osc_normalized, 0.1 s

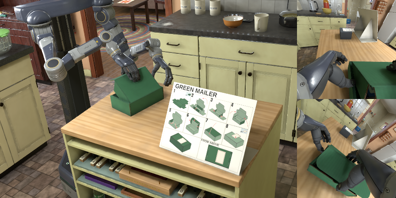R 518 9 135, 13 1 -99, 99 9 13, 93, tips 15 -10 123, 22 99 125, 4 98 125, -12 97 122, -27 96 107. L 591 133 83, 16 -64 -75, -97 -26 1, 68, tips 18 -6 125, 21 -89 125, 4 -89 125, -13 -89 122, -28 -90 109. Base. Camera 1872 -1029 885, -68 57 -46, 68 73 -9

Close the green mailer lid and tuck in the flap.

[0.036, -0.003, -0.014, -0.016, 0.075, 0.001, -0.72, -0.003, 0.028, 0.004, 0.000, 0.000, 0.000, -0.002, -0.008, 0.004, 0.000, -0.032, 0.000, 0.002, -0.021, 0.008, 0.000, 0.000, 0.000, 0.000, 0.000, 0.000, -0.39, -0.011, 0.002, 0.000, 0.000, 0.000, 0.000, 0.000, 0.000, 0.000, 0.000, 0.000, 0.000, 0.000, 0.000, 0.000, 0.000, 0.000, 0.000]
